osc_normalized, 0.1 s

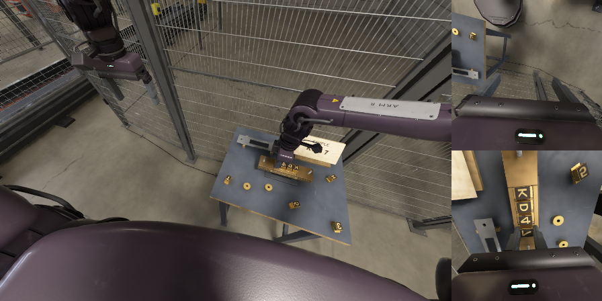R 478 -137 84, -1 -1 -100, -99 13 1, 25. L 461 356 336, 0 0 -100, 0 100 0, 110. Base. Camera 127 15 623, 56 11 -82, 19 -98 0

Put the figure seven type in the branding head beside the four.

[-0.003, 0.003, -0.014, 0.000, 0.000, 0.000, 1.00, 0.000, 0.000, 0.000, 0.000, 0.000, 0.000, -1.00, 0.000, 0.000, 0.000]
